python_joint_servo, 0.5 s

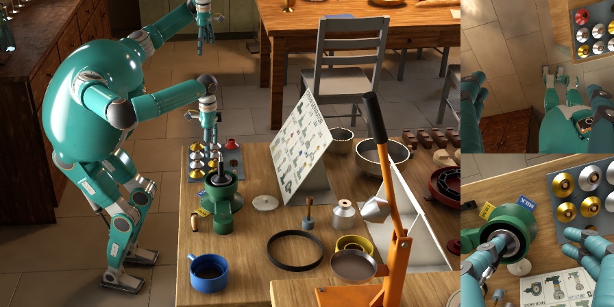R joints 105 75 -67 101 98 -93 -46, 524 -251 924, 1 1 -100, -12 99 1, 75, tips 0 -52 146, 12 41 143, -12 39 142. L joints 124 82 -51 115 -55 115 -18, 375 229 1114, 0 0 -100, 0 -100 0, 126, tips 0 75 145, 12 -74 147, -12 -74 147. Torso joints 389. Base. Camera 997 -1829 1871, -21 83 -51, 97 24 -2
right.servo_j([1.841, 1.314, -1.165, 1.758, 1.712, -1.623, -0.806])
right.gripper.move(0.075)
right.move_thumb(0.000, -0.052, 0.146)
right.move_index(0.012, 0.041, 0.143)
right.move_middle(-0.012, 0.039, 0.142)
left.servo_j([2.167, 1.434, -0.891, 2.003, -0.965, 2.005, -0.307])
left.gripper.move(0.126)
left.move_thumb(0.000, 0.075, 0.145)
left.move_index(0.012, -0.074, 0.147)
left.move_middle(-0.012, -0.074, 0.147)
torso.move(0.389)
base.move(0.000, 0.000, 0.000)

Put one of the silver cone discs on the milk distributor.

right.servo_j([1.809, 1.248, -1.193, 1.939, 1.645, -1.567, -1.080])
right.gripper.move(0.045)
right.move_thumb(0.000, -0.032, 0.131)
right.move_index(0.012, 0.027, 0.131)
right.move_middle(-0.012, 0.027, 0.130)
left.servo_j([2.166, 1.430, -0.880, 2.000, -0.963, 2.013, -0.301])
torso.move(0.388)
